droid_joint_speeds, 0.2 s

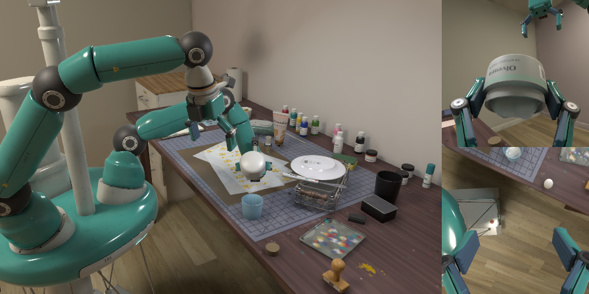R joints -42 42 54 -4 88 -47, 458 121 1111, 0 25 -97, 100 0 0, 95. L joints 49 51 97 73 114 17, 451 331 957, 36 -78 50, -88 -47 -9, 74. Torso joints 478. Camera 910 -496 1443, -52 75 -41, 82 57 -1

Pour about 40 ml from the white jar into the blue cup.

[0.00, 0.00, 0.00, 0.00, 0.00, 0.00, 0.01, 0.03, -0.06, 0.17, 0.24, -0.14, 0.54, 0.33, 0.000]
